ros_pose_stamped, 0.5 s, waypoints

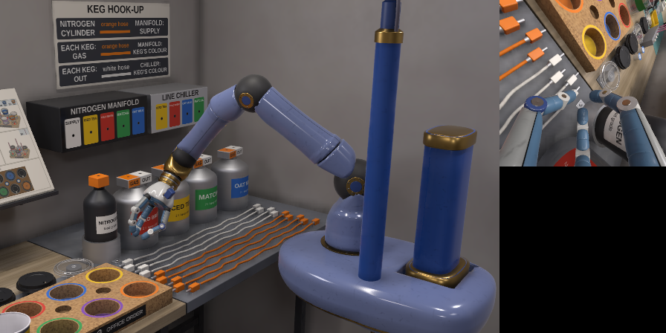R 574 257 97, 6 68 -73, 90 27 33, 25, tips 0 -20 147, 18 10 146, -18 10 147. Base. Camera -568 1346 702, 56 -79 -26, -81 -58 2
pose: {position: {x: 0.5736, y: 0.2570, z: 0.0970}, orientation: {x: -0.506, y: -0.779, z: -0.327, w: 0.174}}
gripper: {position: 0.0247}
thumb: {thumb_x: 0.0000, thumb_y: -0.0205, thumb_z: 0.1467}
index: {index_x: 0.0175, index_y: 0.0102, index_z: 0.1464}
middle: {middle_x: -0.0177, middle_y: 0.0100, middle_z: 0.1466}
base: {forward: 0.0000, left: 0.0000, turn_left: 0.000}

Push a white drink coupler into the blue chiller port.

pose: {position: {x: 0.5892, y: 0.2591, z: 0.0442}, orientation: {x: -0.506, y: -0.778, z: -0.332, w: 0.170}}
gripper: {position: 0.0248}
thumb: {thumb_x: 0.0000, thumb_y: -0.0206, thumb_z: 0.1466}
index: {index_x: 0.0178, index_y: 0.0103, index_z: 0.1471}
middle: {middle_x: -0.0180, middle_y: 0.0101, middle_z: 0.1467}
